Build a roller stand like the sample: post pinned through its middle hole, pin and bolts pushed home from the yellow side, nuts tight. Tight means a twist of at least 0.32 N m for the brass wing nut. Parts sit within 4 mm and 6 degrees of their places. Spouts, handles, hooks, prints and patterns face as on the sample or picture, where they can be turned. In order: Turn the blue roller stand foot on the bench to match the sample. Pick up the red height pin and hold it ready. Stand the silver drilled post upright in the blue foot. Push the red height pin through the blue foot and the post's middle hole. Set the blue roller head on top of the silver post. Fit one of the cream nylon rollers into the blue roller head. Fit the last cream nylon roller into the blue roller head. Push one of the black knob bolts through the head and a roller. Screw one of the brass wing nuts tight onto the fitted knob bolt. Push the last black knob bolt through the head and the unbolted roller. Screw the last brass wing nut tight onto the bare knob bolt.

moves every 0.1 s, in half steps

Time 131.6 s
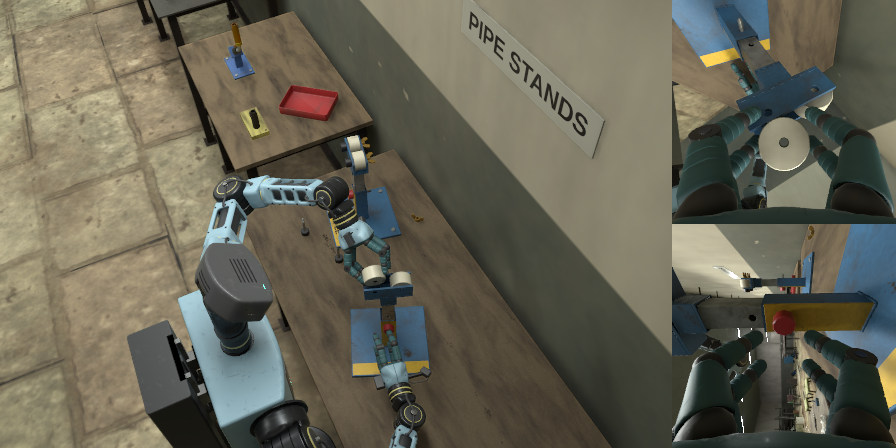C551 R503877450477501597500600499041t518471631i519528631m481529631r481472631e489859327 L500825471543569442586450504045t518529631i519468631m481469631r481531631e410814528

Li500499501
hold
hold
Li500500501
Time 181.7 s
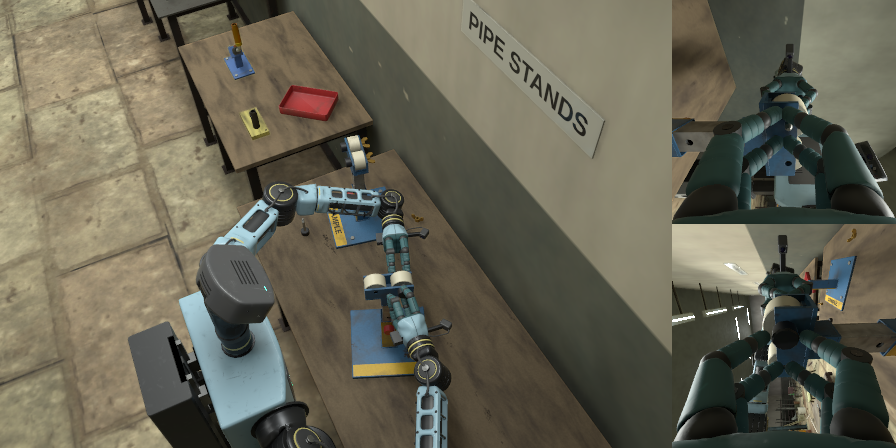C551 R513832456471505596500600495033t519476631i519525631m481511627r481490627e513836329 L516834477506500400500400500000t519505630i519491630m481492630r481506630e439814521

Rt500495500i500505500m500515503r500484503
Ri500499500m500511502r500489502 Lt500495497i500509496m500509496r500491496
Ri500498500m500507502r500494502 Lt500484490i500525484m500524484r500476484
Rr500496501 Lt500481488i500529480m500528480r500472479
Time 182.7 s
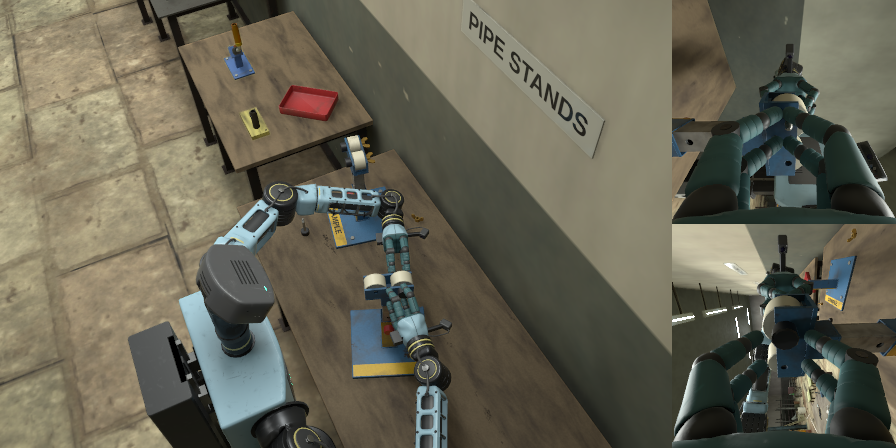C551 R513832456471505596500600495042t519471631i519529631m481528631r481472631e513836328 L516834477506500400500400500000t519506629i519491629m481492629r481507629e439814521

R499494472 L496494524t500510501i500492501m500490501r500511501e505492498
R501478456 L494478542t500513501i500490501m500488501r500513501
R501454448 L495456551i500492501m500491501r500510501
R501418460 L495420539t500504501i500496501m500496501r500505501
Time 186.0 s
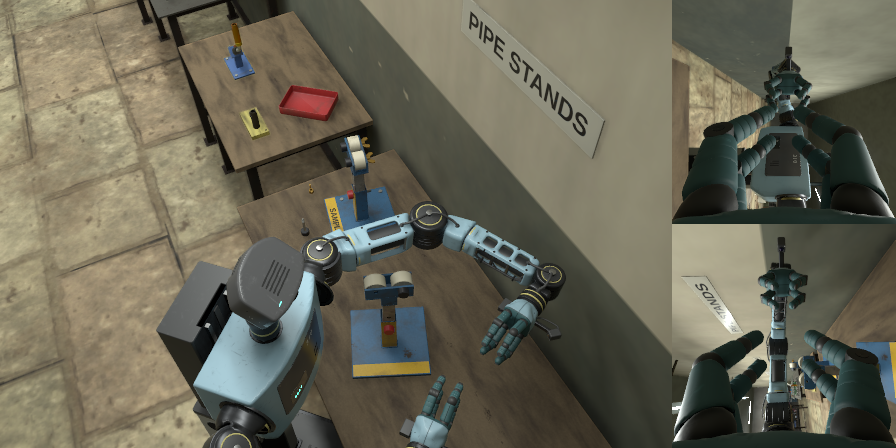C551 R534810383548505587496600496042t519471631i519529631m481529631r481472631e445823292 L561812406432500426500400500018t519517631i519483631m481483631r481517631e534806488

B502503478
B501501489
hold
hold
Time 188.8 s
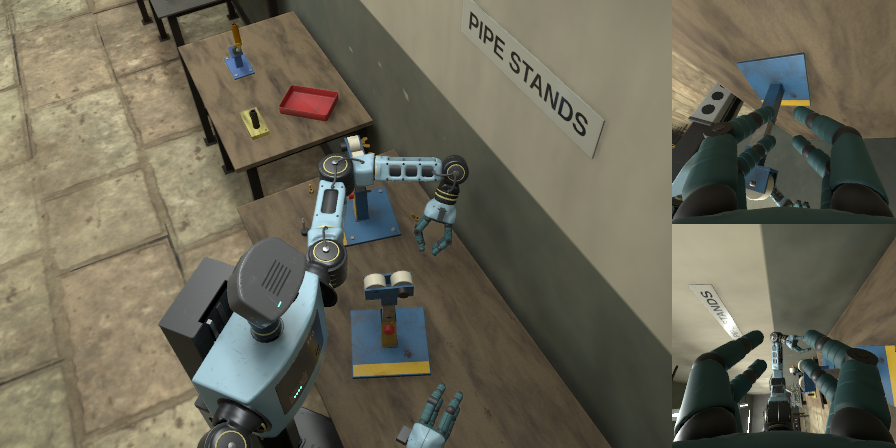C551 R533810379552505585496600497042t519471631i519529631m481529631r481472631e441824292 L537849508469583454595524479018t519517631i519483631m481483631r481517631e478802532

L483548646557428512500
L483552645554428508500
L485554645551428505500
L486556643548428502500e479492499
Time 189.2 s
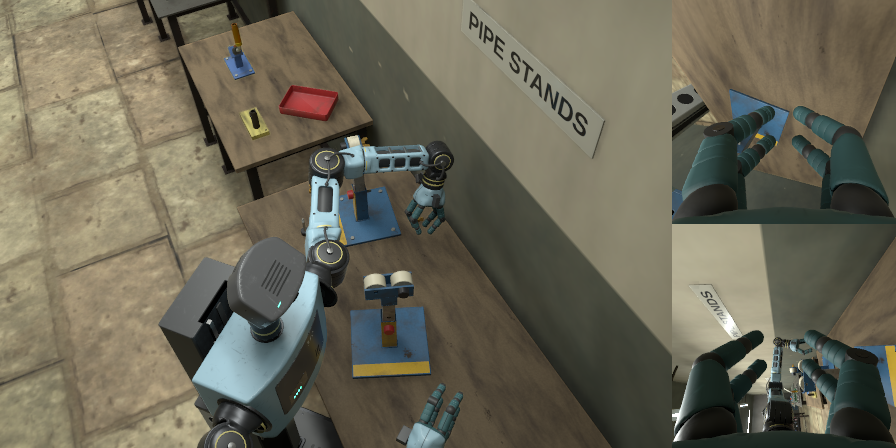C551 R533809379552505585496600497042t519471631i519529631m481529631r481472631e441824292 L535858533481593470592528528018t519517631i519483631m481483631r481517631e472797532

L488558642545428499500e487500500
L491562641540430495500
L493566640538432494500
L499572635535436491500
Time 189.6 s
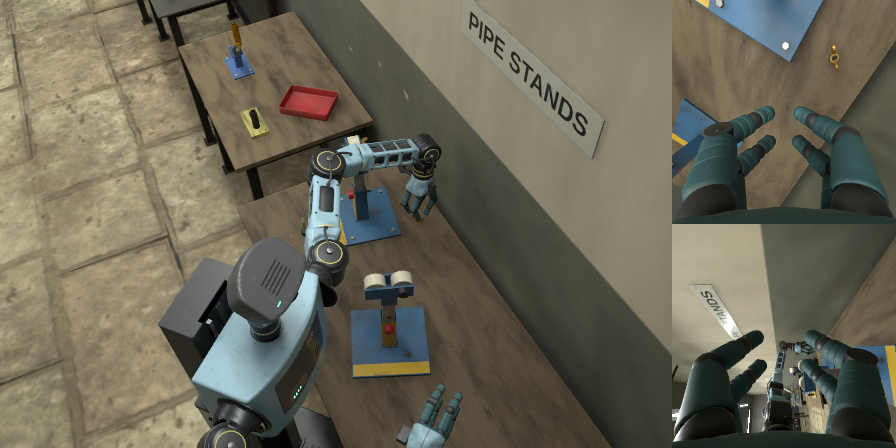C551 R533810379552505585496600497042t519471631i519529631m481529631r481472631e441824292 L534870557491599485572516567018t519517631i519483631m481483631r481517631e472797532

L503578630531440490500
L506584610527450490500
Re502500501 L508586586520462490500e550538496
L507572553515476495500e543532498
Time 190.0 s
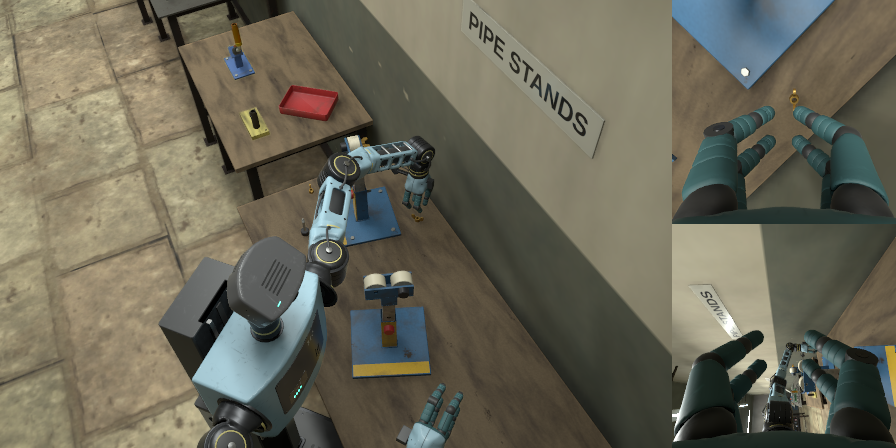C551 R533810379552505585496600496042t519471631i519529631m481529631r481472631e441824292 L536885575499600497551503586018t519517631i519483631m481483631r481517631e480802532

L503552529e529522495
Re502500501 L500528513e515512499
hold
L499502502503500499500
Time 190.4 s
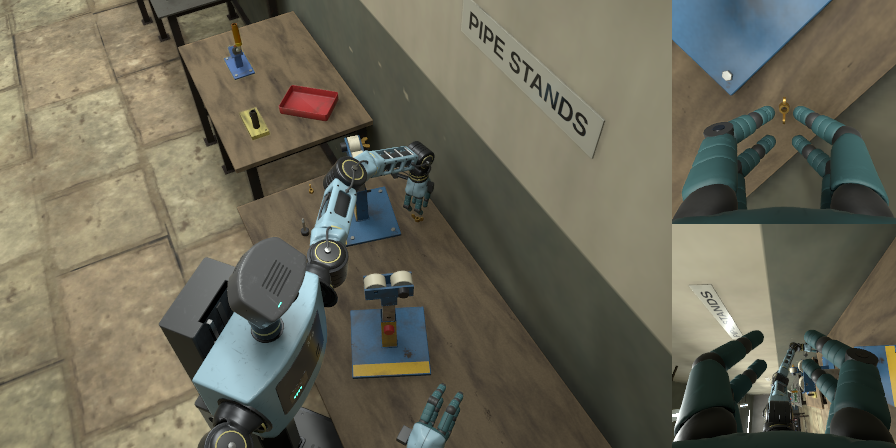C551 R533809379552505585496600497042t519471631i519529631m481529631r481472631e441824292 L536890577499600499548501588018t519517631i519483631m481483631r481517631e483805531

hold
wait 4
L497498497
hold
L497498497
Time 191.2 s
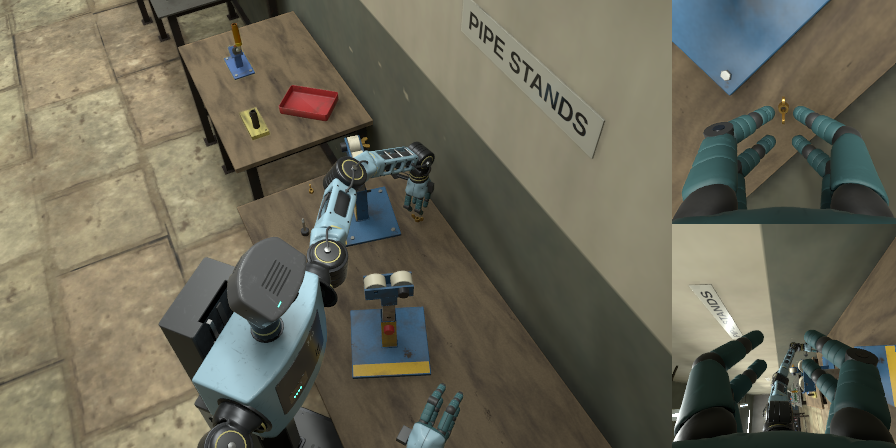C551 R533810379552505585496600497042t519471631i519529631m481529631r481472631e441824292 L537890577500600500548500588018t519517631i519483631m481483631r481517631e483805531

hold
hold
L496506499
L496518499
L499534497
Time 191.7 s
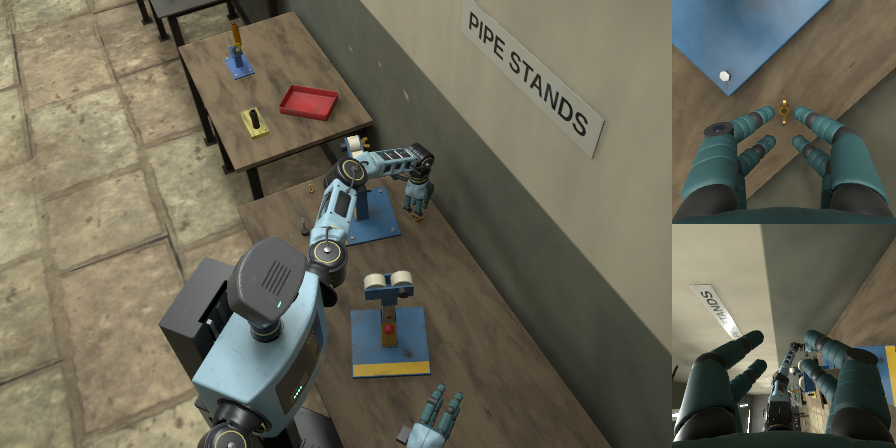C551 R533810379552505585496600497042t519471631i519529631m481529631r481472631e441824292 L536892577500600500548500588018t519517631i519483631m481483631r481517631e484805531

L499546497
L498546499
L498540499
L498528499
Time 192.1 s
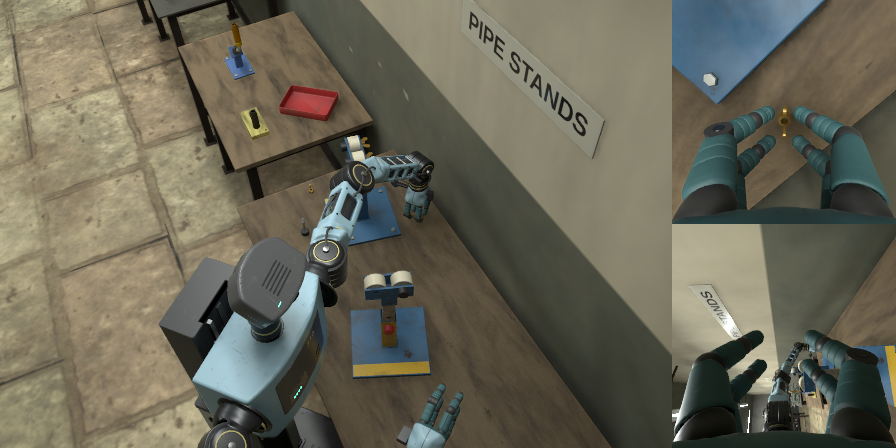C551 R533810379552505585496600497042t519471631i519529631m481529631r481472631e441824292 L536900577500600500548500588018t519517631i519483631m481483631r481517631e488808530

L498518499
hold
hold
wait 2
Lt500495500i500505500m500505500r500495500
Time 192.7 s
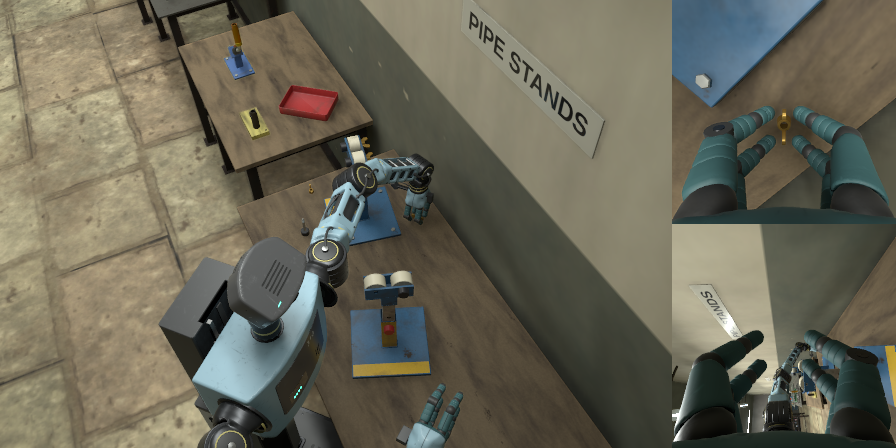C551 R533810379552505585496600497042t519471631i519529631m481529631r481472631e441824292 L537902577500600500548500588018t519517631i519483631m481483631r481517631e490809530

hold
Lt500495500m500505500r500495500
Lt500495500i500505500m500505500r500495500
Lt500495500i500505500m500505500r500495500
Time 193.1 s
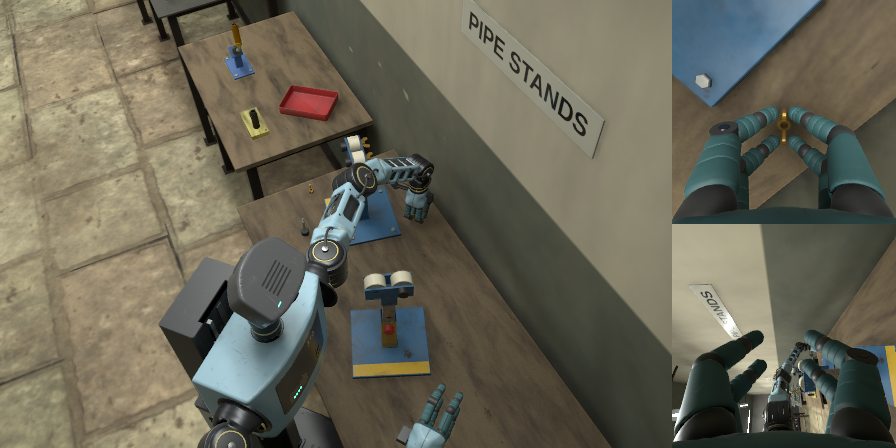C551 R533810379552505585496600497042t519471631i519529631m481529631r481472631e441824292 L537902577500600500548500588007t519511631i519488631m481488631r481512631e490809530

Lt500495500i500505500m500505500r500495500
Lt500495500i500505500m500505500r500495500
Lt500495498i500508497m500508497r500492497
Lt500484490i500525485m500524485r500475485
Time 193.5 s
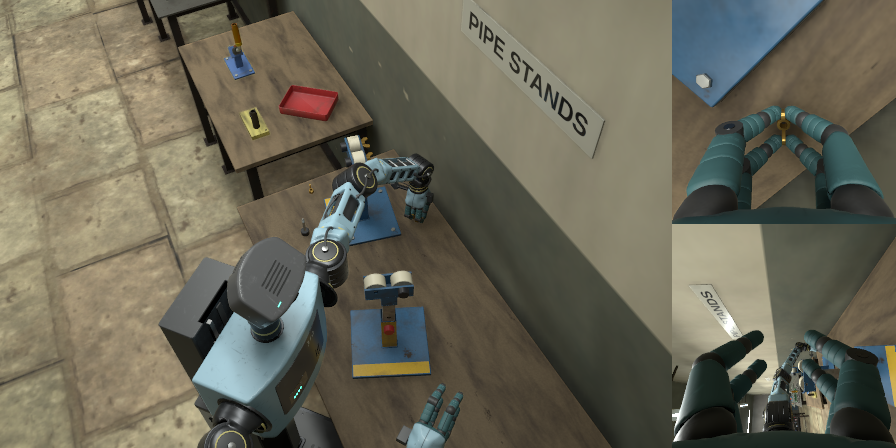C551 R533810379552505585496600497042t519471631i519529631m481529631r481472631e441824292 L536902577500600500548500588001t519507632i519491632m481492632r481508632e490809530

Lt500475483i500537471m500537472r500463471
Lt500473481i500540467m500539467r500460467
Lr500461467
Lt500474482
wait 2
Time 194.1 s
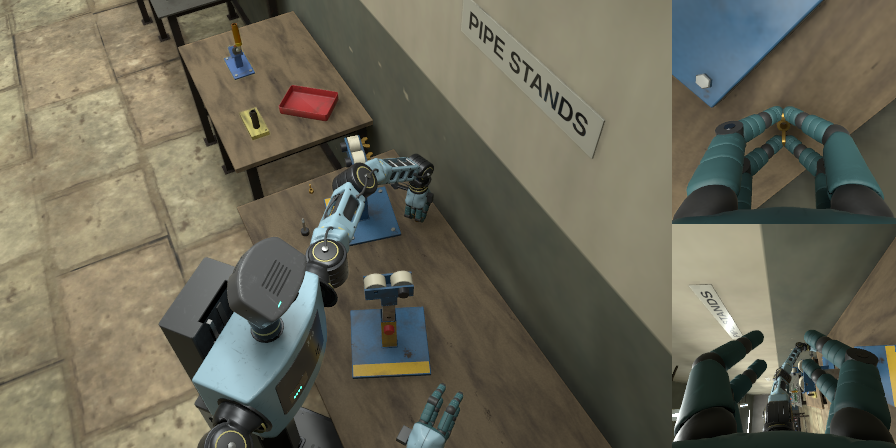C551 R533810379552505585496600497042t519471631i519529631m481529631r481472631e441824292 L536902577500600500548500588000t519506630i519492630m481493630r481507631e490809530

L496488499
L497474497
L498446489497500497500
L502418477496498494500
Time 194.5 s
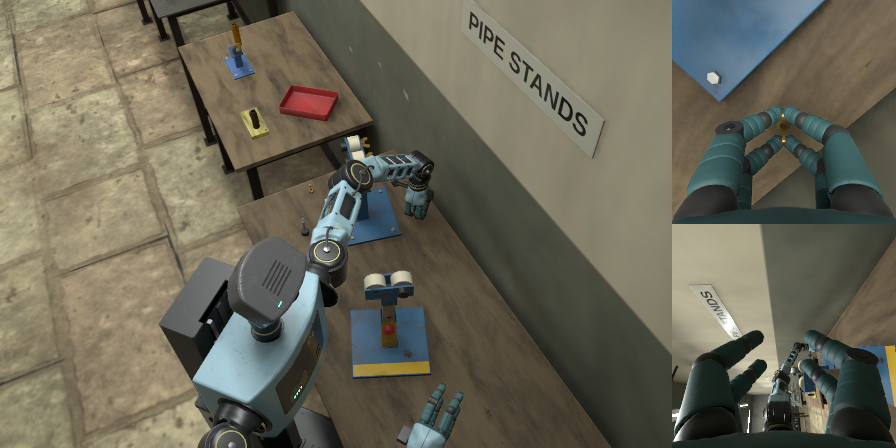C551 R533810379552505585496600497042t519471631i519529631m481529631r481472631e441824292 L537897576500600499548501588000t519506630i519492630m481493630r481507631e487807530

L505394455491494490500e424464511
L509384433485492488500
L511384415482492485500
L513388403477490486500
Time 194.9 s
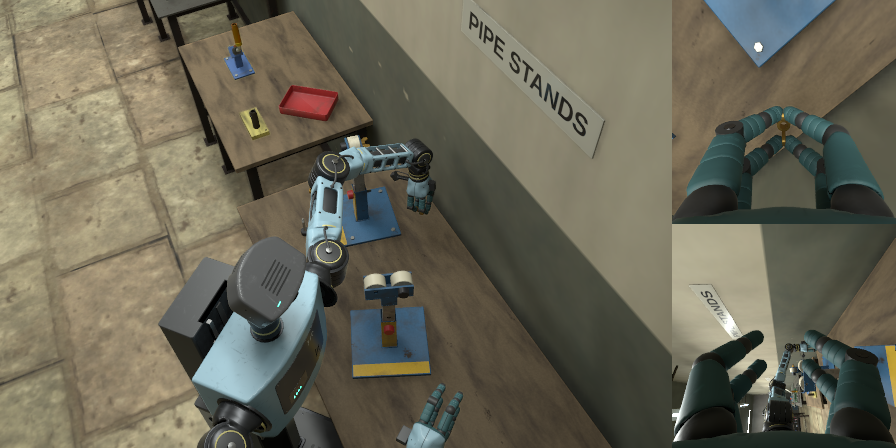C551 R533809379552505585496600497042t519471631i519529631m481529631r481472631e441824292 L538878565508599492544504590000t519506630i519492630m481493630r481507631e473800532

L516394395474490484500
L516398389471490486500e445484493
L517404385469490487500e453496494
L517406385466490488500
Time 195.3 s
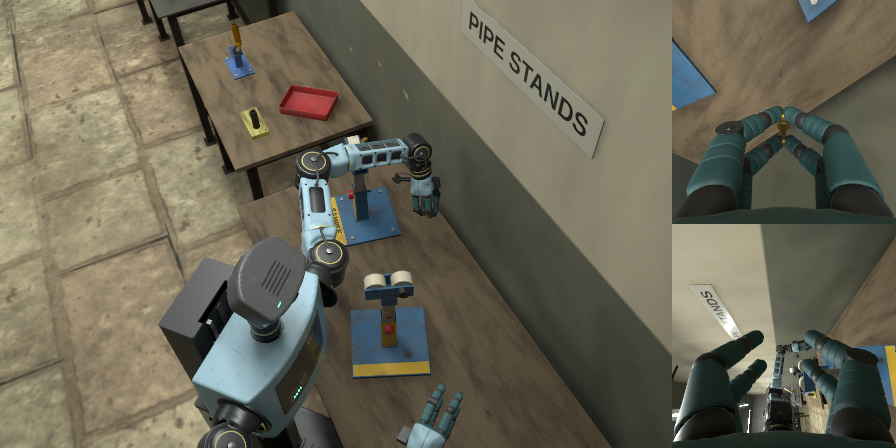C551 R533809379552505585496600497042t519471631i519529631m481529631r481472631e441824292 L542860546517596478539514591000t519506630i519492630m481493630r481507631e463796531

L518410383465492490500
L517414379463494491500
L518416377461494495500
L518418375461494497500t500475483i500539467e494510500
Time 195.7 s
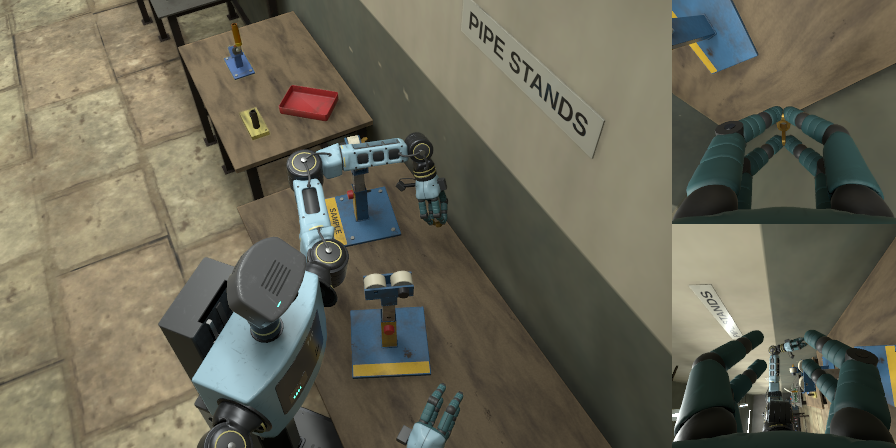C551 R533810379552505585496600497042t519471631i519529631m481529631r481472631e441824292 L546846526522589460536530588000t519506630i519492630m481493630r481507631e459796530

L518420375460496499500
L519422373460498499500
L519424373460500501500
L520424371459500503500
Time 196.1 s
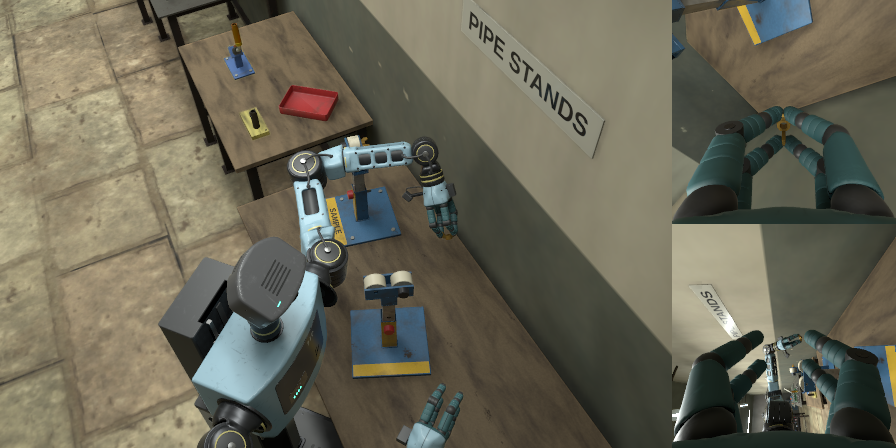C551 R533810379552505585496600497042t519471631i519529631m481529631r481472631e441824292 L549834507523580445535546581000t519506630i519492630m481493630r481507631e460797530

L522426370459502507500e538510507
L522428370459504509500e550514507
L520430369460506511500e555514507
L520430369460506511500e560510504
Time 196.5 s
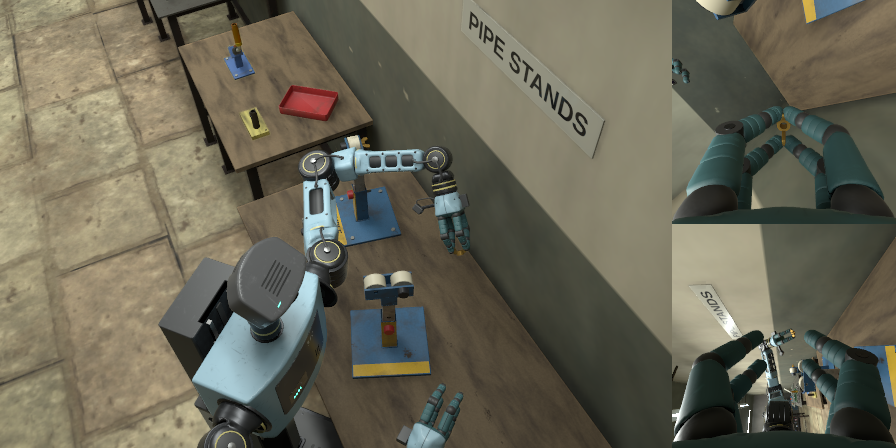C551 R533810379552505585496600497042t519471631i519529631m481529631r481472631e441824292 L553820482518565426533567567000t519506630i519492630m481493630r481507631e467798532

L521430367461508514500e571510502
L522430366461510516500
L524432366462512518500
L524434366463514521500
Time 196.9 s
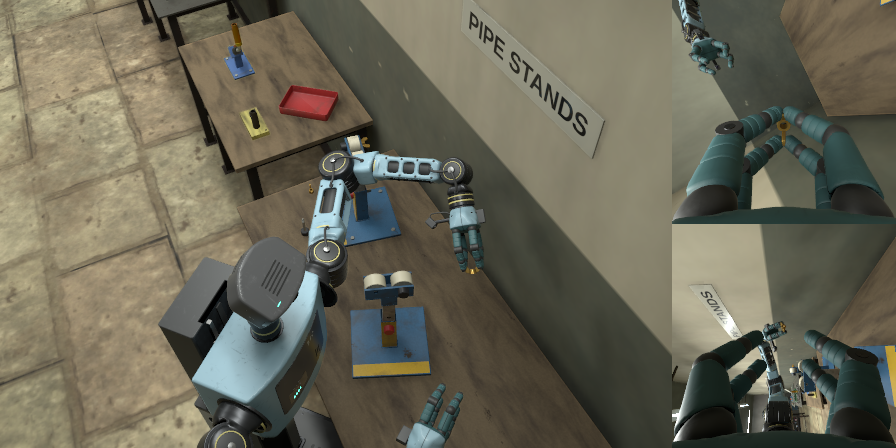C551 R533810379552505585496600497042t519471631i519529631m481529631r481472631e441823292 L557809459507549413529582549000t519506630i519492630m481493630r481507631e480800531

L524434366465516522500
L522434366467518522500
L524434366468520525500
L522434364470522525500
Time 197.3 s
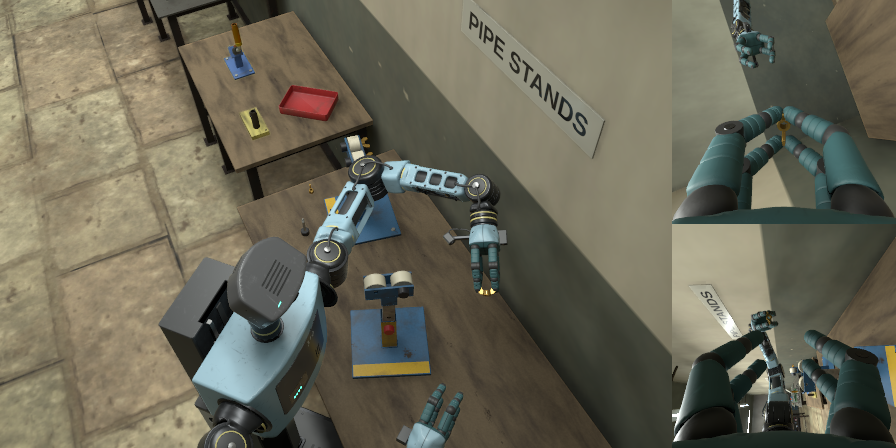C551 R533810379552505585496600497042t519471631i519529631m481529631r481472631e441823292 L561798437491533406521593530000t519506630i519492630m481493630r481507631e499801526

L524434364472524526500
L522434364474524527500
L522434364477526528500
Re500502500 L522432364479528529500e609498382
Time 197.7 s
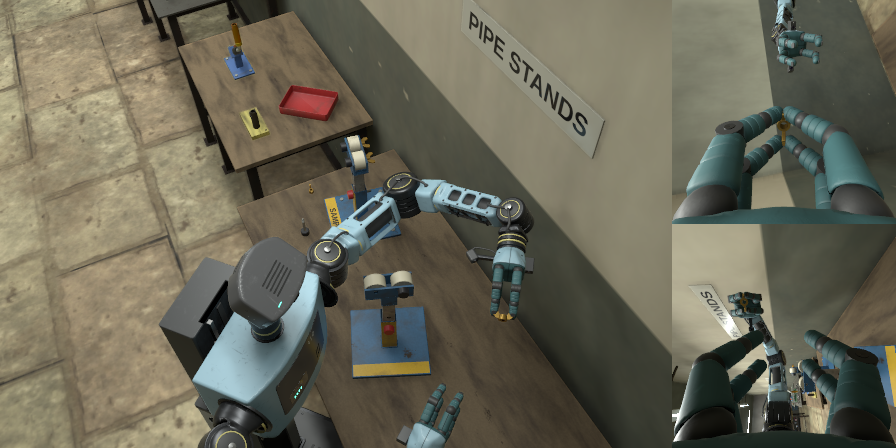C551 R533810379552505585496600497042t519471631i519529631m481529631r481472631e441823292 L565786414472516405509599515000t519506630i519492630m481493630r481507631e520803513

L522430364481530529500
L520432369484530528500
L515442391488524523500
L509456419490518516500t500476484
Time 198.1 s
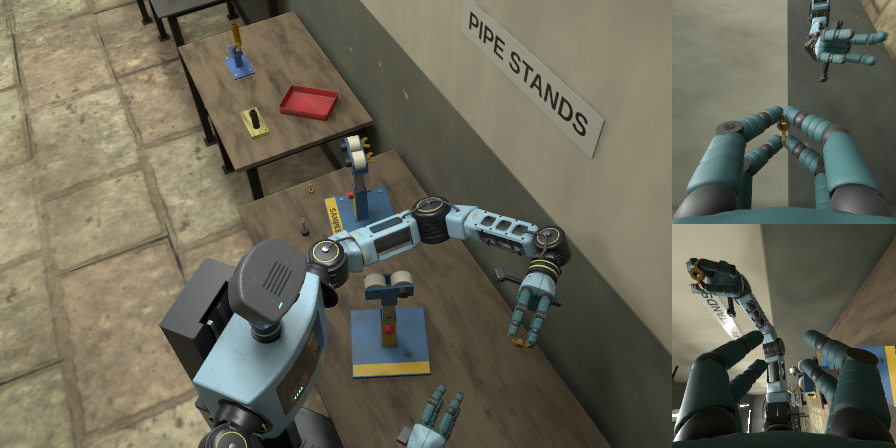C551 R534810379552505585496600497042t519471631i519529631m481529631r481472631e441823292 L568777396456505410497600507000t519506630i519492630m481493630r481507631e536801490

L504472453494510511500
L499486478496504505500
hold
hold
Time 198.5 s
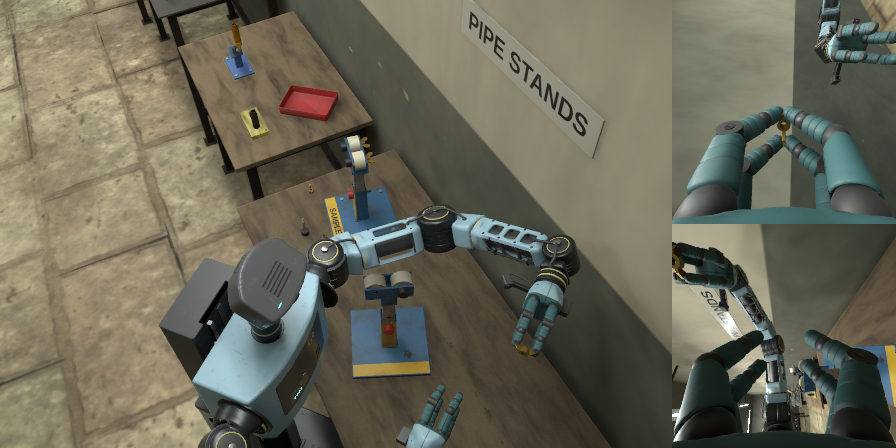C551 R533809379552505585496600497042t519471631i519529631m481529631r481472631e441823292 L569773390452500412492600504000t519506630i519493630m481493630r481507631e538800482

hold
hold
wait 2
L497498503
hold
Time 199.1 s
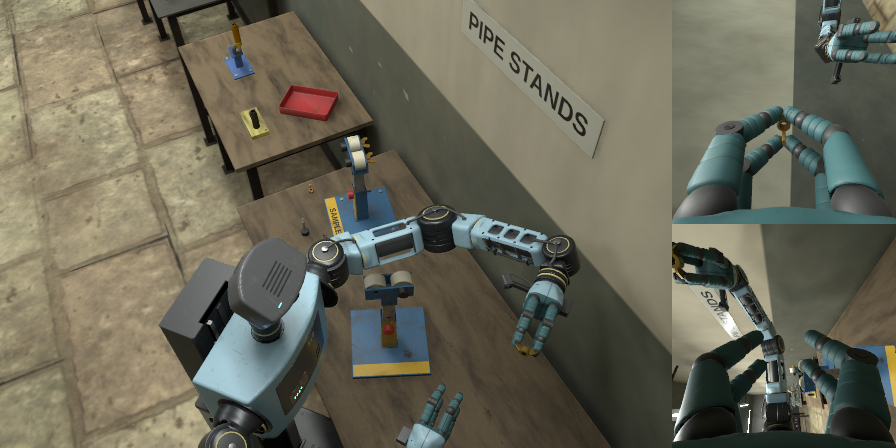C551 R533810379552505585496600497042t519471631i519529631m481529631r481472631e441823292 L569773390452500412492600504000t519506630i519493630m481493630r481507631e538800482

hold
hold
B499500501
B495501507
B487504520
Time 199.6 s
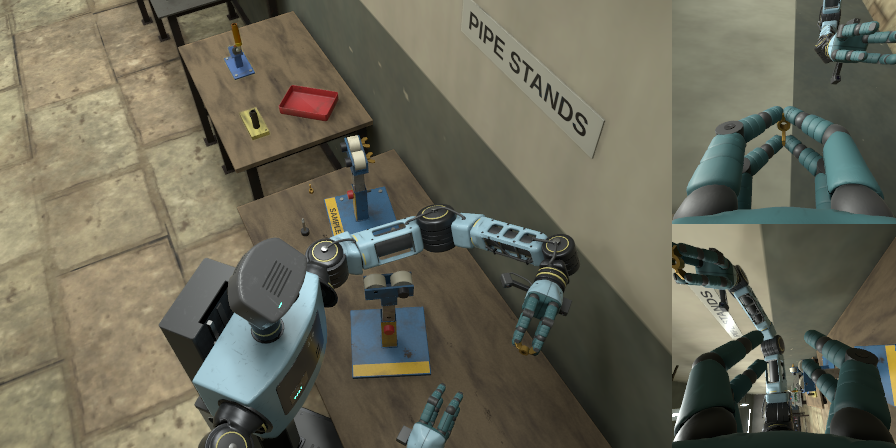C551 R533810380551505586496600497042t519471631i519529631m481529631r481472631e441823293 L569773391453500412492600504000t519506630i519493630m481493630r481507631e537800484

B477506534
B468508547
B461510558
B455511567
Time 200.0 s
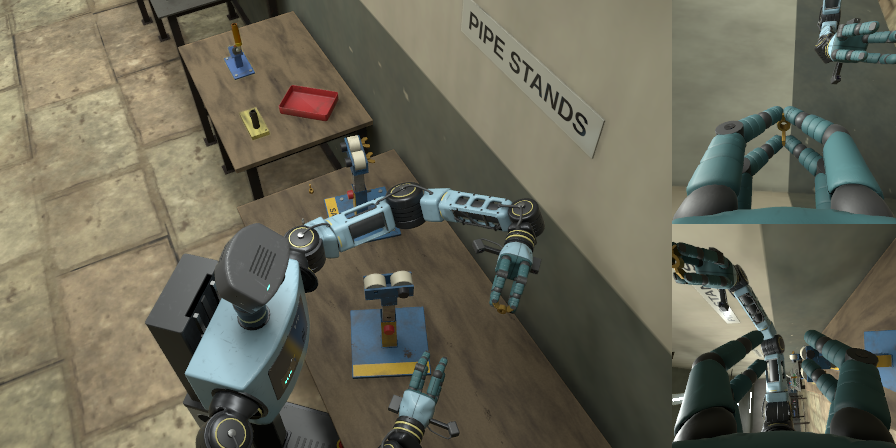C551 R526809402539505592497600496042t519471631i519529631m481529631r481472631e447823303 L560773418465500406492600503000t519506630i519493630m481493630r481507631e517800506

B452511572
B450511574
B451512573
B453511569
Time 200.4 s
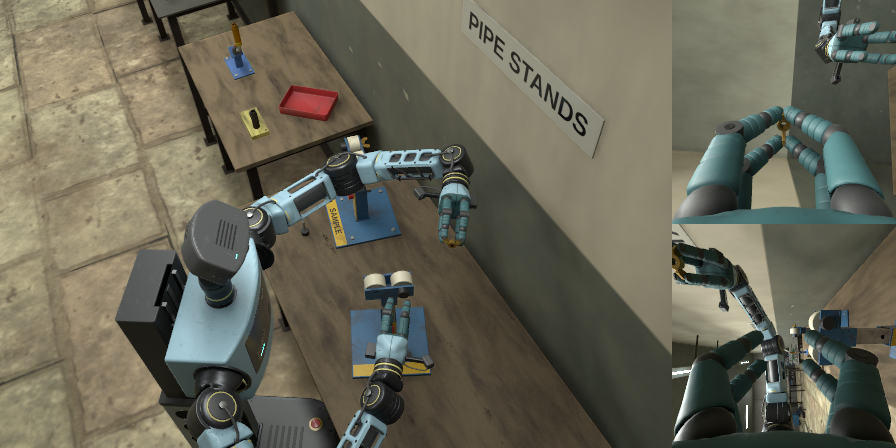C551 R509809436518505598498600495042t519471631i519529631m481529631r481472631e454823322 L539773459487500401491600501000t519506630i519493630m481493630r481507631e477800534

B458510563
B464509554
B472507543
B481505529
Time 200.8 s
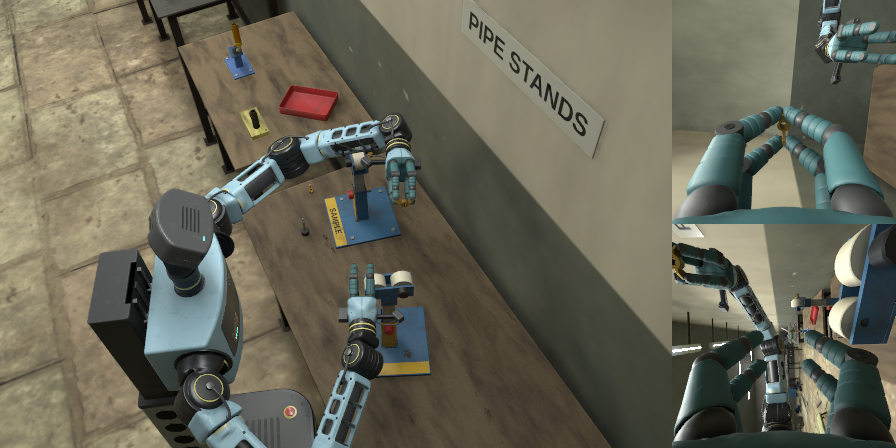C551 R491809459502505600498600495042t519471631i519529631m481529631r481472631e456823337 L517773486503500400492600499000t519506630i519493630m481493630r481507631e444800550

B490503515
Lt499476485m500539467
hold
hold
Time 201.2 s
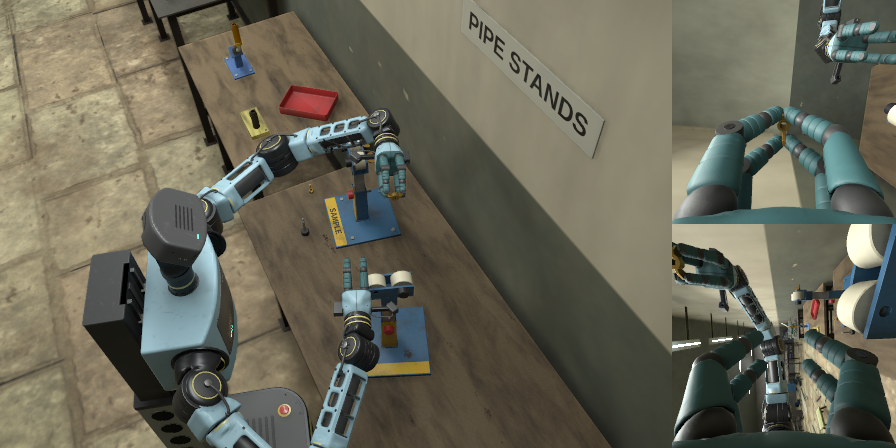C551 R489810462499505600498600495042t519471631i519529631m481529631r481472631e456823339 L514773490506500400491600499000t518506630i519493630m481493630r481507631e439800552

hold
hold
hold
hold
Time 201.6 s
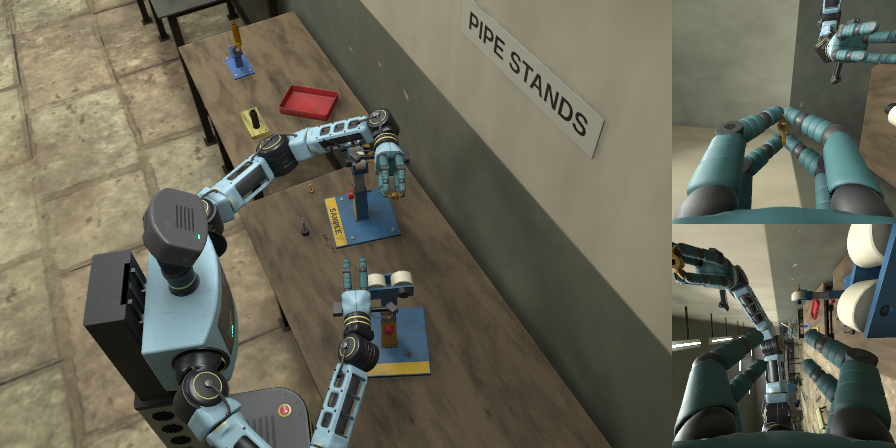C551 R489809461499505600499600495042t519471631i519529631m481529631r481472631e456823339 L514773490506500400491600499000t518506630i519493630m481493630r481507631e439800552

hold
R507508487499498485500 L502520501499500515500
R516518474497498465500 L504544506498500531500
R534534459497494435500 L510580514498502554500
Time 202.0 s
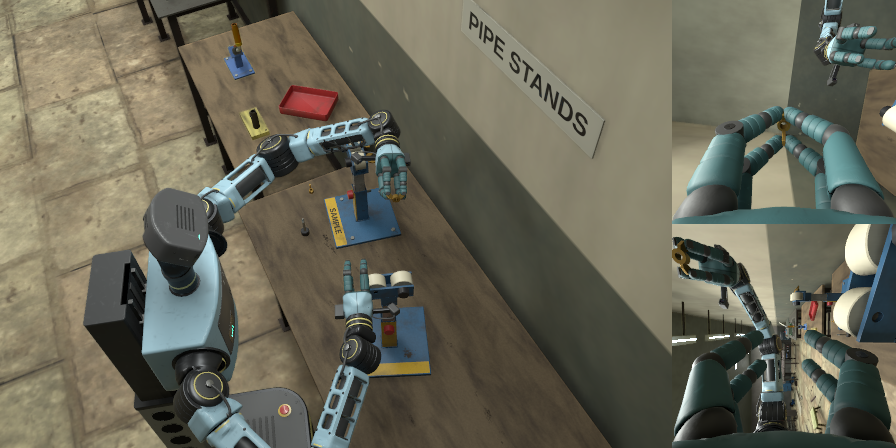C551 R490811460499506600506600494042t519471631i519529631m481529631r481472631e455825339 L514776490506500400484599499000t518506630i519493630m481493630r481507631e438801552

R550546448495492411500 L514610520497502575500
R562554445496490397500 L514630526497502588500
R565556447496488391500 L509640529495500594500
R564558450495486388500 L502644524496500596500
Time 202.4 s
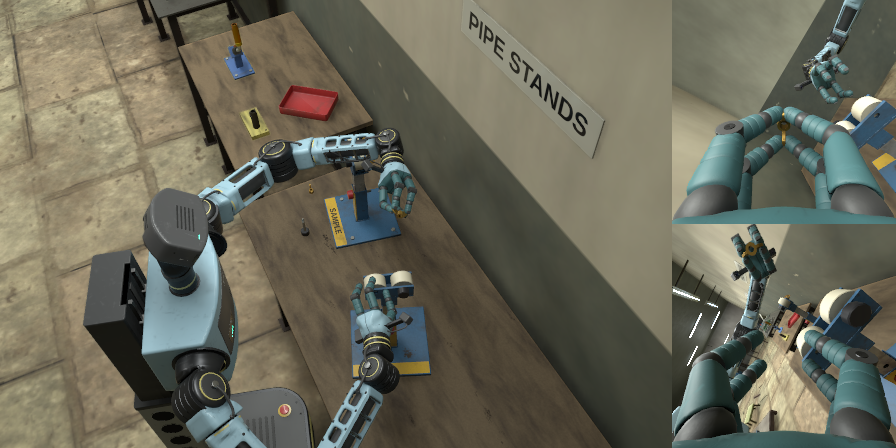C551 R500819451498509600558581494042t519471631i519529631m481529631r481472631e452833340 L517797494505500400441580497000t518506630i519493630m481493630r481507631e438807553

R564558457495484388500 L496644518495500598500
R567562466495484388500e512530538 L490642499496498596500
R569566480496484391500e520528547 L488634479495498592500
R559562508498484404500e525524555 L487612453497498575500
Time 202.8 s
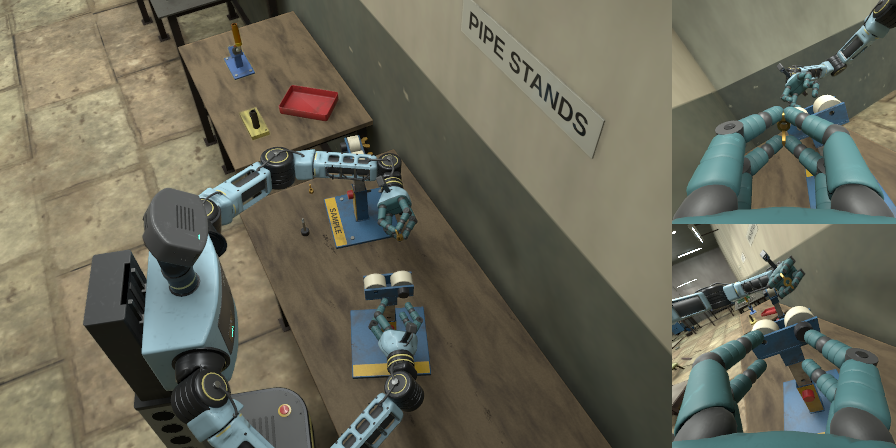C551 R512830445496514599596528500042t519471631i519529631m481529631r481472631e453839346 L516821495506500400406535494000t518506630i519493630m481493630r481507631e437814553

R544552532497486423500 L488586437499500557500
R525532545498492451500 L493550436499500534500
R508516543499496474500 L494524449500500517500
R501504528500500489500 L496506469
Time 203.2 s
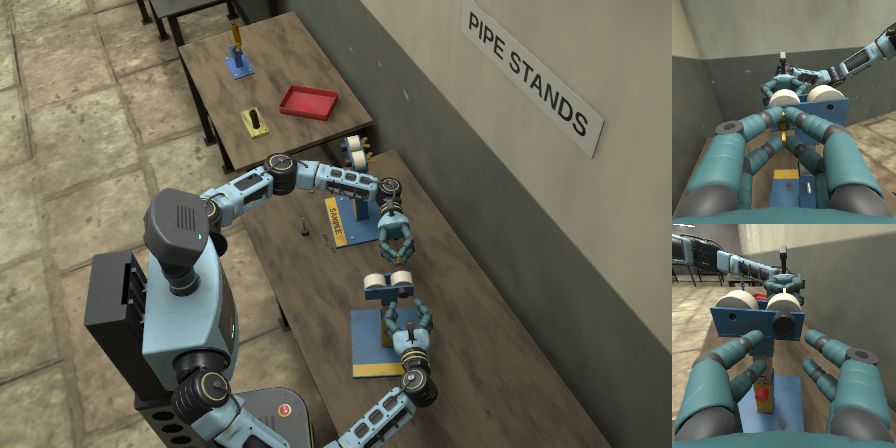C551 R518837451495517598600493507042t519471631i519529631m481529631r481472631e457842355 L516833485506500400401509494000t518506630i519493630m481493630r481507631e437818551

hold
L498498495
Lt501476486m500539466r500461466
hold
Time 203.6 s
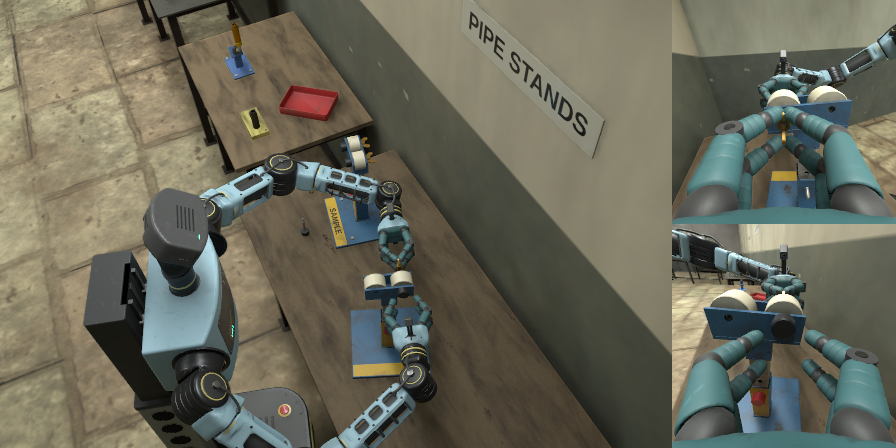C551 R518837452495517598599491506042t519471631i519529631m481529631r481472631e458842356 L515833483506500400401508494000t518506630i519493630m481493630r481507631e438818551

hold
R497498503 L497498497
R495498507 L498498493
R495498513 L500498489498498499500
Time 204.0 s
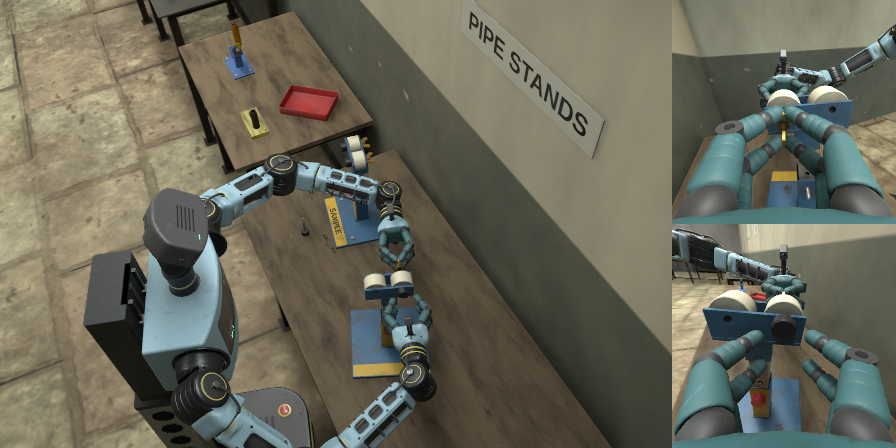C551 R518837453495517598599492506042t519471631i519529631m481529631r481472631e458842356 L515833483506500400401509494000t519506630i519493630m481493630r481507631e438818551

R497498516 L499498485
R497498516 L499498485
R495498513 L498498487
L497498490
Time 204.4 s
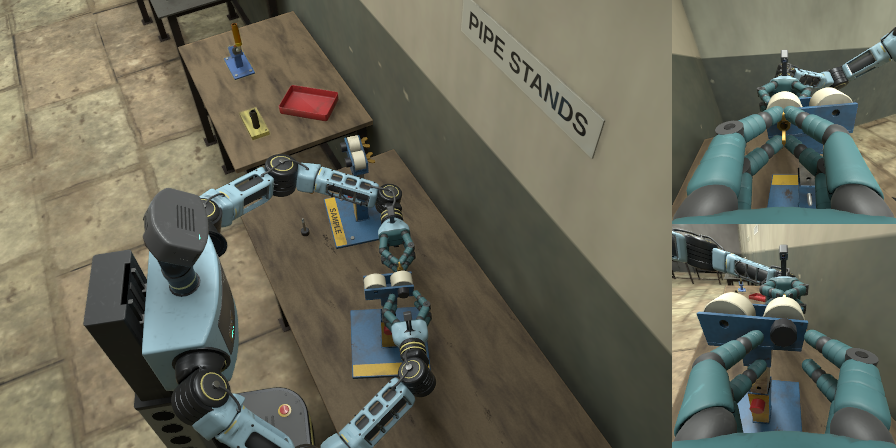C551 R517837456495517598599492506042t519471631i519529631m481529631r481472631e458842357 L516833481507500400401509493000t519506630i519493630m481493630r481507631e438818551

R497498503 L496498492
L498498495
hold
hold
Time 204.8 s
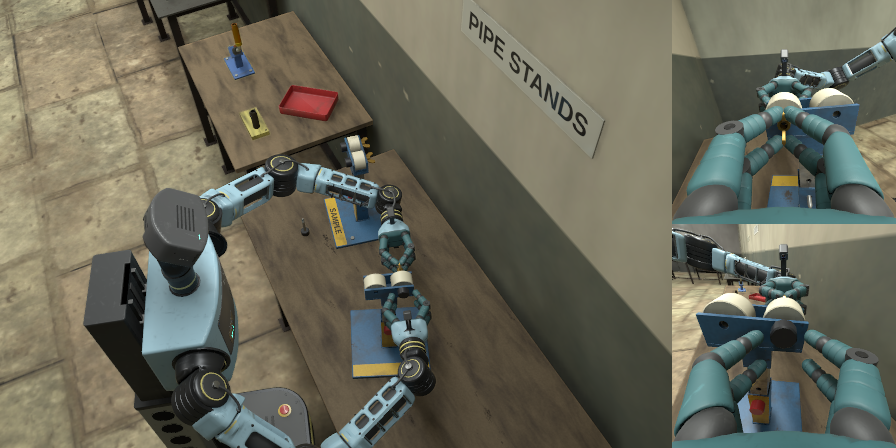C551 R517837456495517598599492506042t519471631i519529631m481529631r481472631e459842358 L516833480507500400401509493000t519506630i519493630m481493630r481507631e438818551

hold
Rt500511500i500489500m500488500r500511500
hold
Rt500512500i500488500m500488500r500511500
Rt500501500i500489500m500490500r500510500
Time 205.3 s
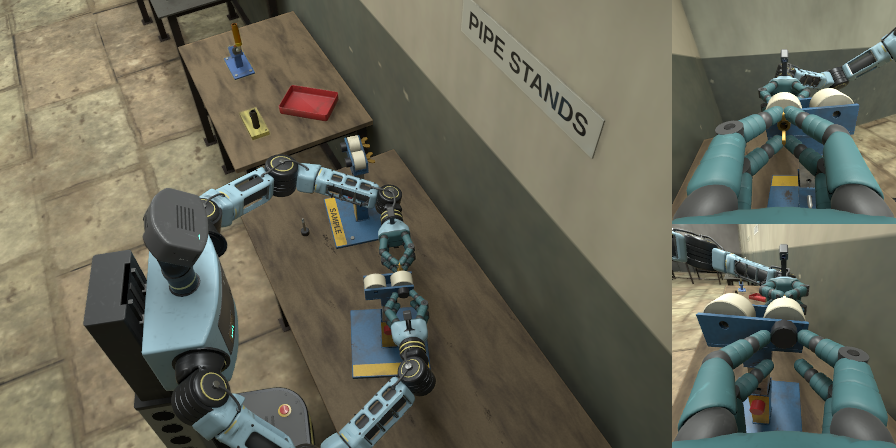C551 R517837456495517598599492506025t519480631i519522631m481518631r481481631e459842358 L516833480507500400401509493000t519506630i519493630m481493630r481507631e438818551

Rt500510496i500483494m500486494r500514495
Rt500522489i500467482m500472483r500528484
R496498499498500499500t500531483i500458471m500466474r500534474
R496498499m500473480r500527480
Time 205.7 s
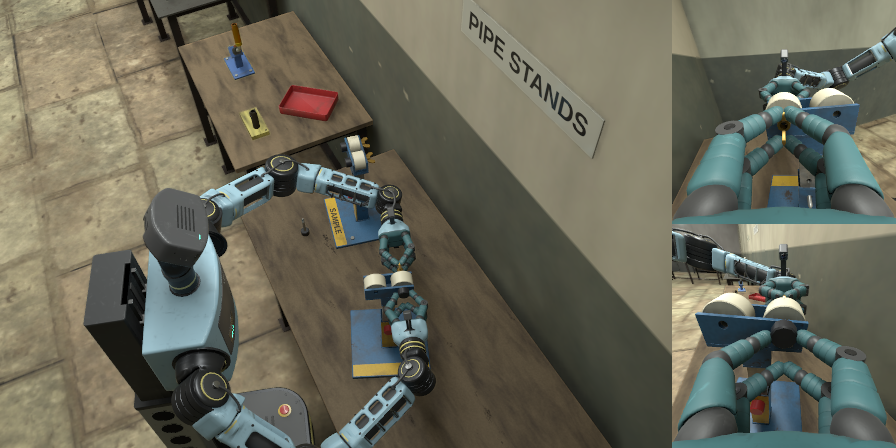C551 R517837456495517598599492506022t519481630i519519631m481505626r481495626e459842358 L516833480507500400401509493000t519506630i519493630m481493630r481507631e438818551

Rt500531484i500456470m500472480r500528479
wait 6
R496498501 L499498497
R496498505 L498498495
hold
R496498505
hold
hold
